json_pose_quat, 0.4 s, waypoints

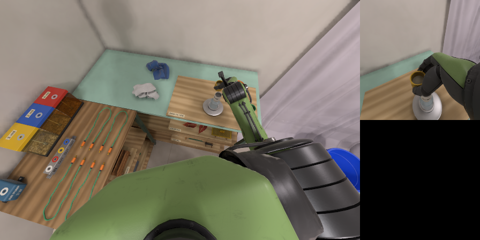R 506 -326 215, 58 22 -79, 35 -94 0, 41, tips 15 19 124, 23 75 125, 6 75 125, -10 42 56. Base. Camera 110 -14 719, 43 -10 -90, -22 -98 0
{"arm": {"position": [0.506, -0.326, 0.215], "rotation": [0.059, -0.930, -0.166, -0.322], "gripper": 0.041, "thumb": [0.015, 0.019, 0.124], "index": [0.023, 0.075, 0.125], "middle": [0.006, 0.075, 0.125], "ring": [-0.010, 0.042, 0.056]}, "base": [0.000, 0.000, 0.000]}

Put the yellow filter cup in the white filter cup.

{"arm": {"position": [0.486, -0.331, 0.198], "rotation": [0.061, -0.931, -0.167, -0.318], "gripper": 0.026, "thumb": [0.016, 0.032, 0.122], "index": [0.023, 0.069, 0.124], "middle": [0.006, 0.069, 0.124]}}
